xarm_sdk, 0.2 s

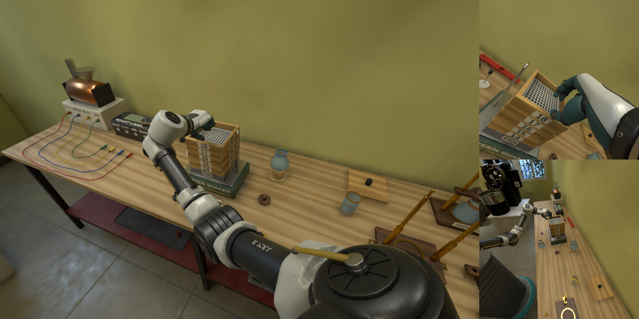R 633 -406 295, 12 -44 -89, 42 -79 45, 27, tips 15 26 125, 24 67 126, 6 68 126, -10 41 64, -22 39 59. Base. Head -42 40. Camera 62 -60 730, 56 -51 -65, -67 -74 1
arm.set_servo_cartesian([632.5, -406.3, 294.6, 153.4, 5.2, 25.7])
arm.set_gripper_position(238)
arm.move_thumb(14.8, 25.7, 124.6)
arm.move_index(24.1, 67.2, 125.8)
arm.move_middle(6.0, 67.7, 125.6)
arm.move_ring(-9.8, 40.9, 64.0)
arm.move_little(-21.6, 39.2, 59.5)
base.move(0.0, 0.0, 0.0)
head.move(-42.0, 40.0)

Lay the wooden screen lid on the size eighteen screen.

arm.set_servo_cartesian([632.3, -419.7, 306.0, 158.1, 5.7, 32.7])
arm.set_gripper_position(239)
arm.move_thumb(14.6, 25.8, 124.6)
arm.move_middle(5.9, 68.4, 125.8)
arm.move_ring(-9.9, 40.8, 64.7)
arm.move_little(-21.3, 39.3, 59.6)
